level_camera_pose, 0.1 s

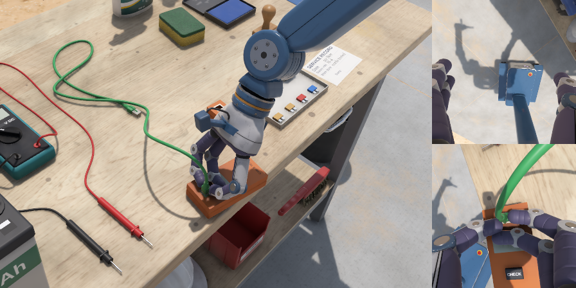R 52 630 492, -31 88 -36, -51 17 84, 0, tips 0 -10 132, 12 12 132, -12 -7 125. L 78 448 -7, 0 100 0, -7 0 100, 126, tips 0 75 145, 12 -74 147, -12 -74 147. Camera 663, 7 73 68, 100 -10 0
R513658373469588464449517584000t500500500i500500500m500500500 L520612248500600500493500600126t500500500i500500500m500500500

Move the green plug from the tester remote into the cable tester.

R513658373472591468450514585000t500499500i500501500m500501500 L519612248500600500493500600126
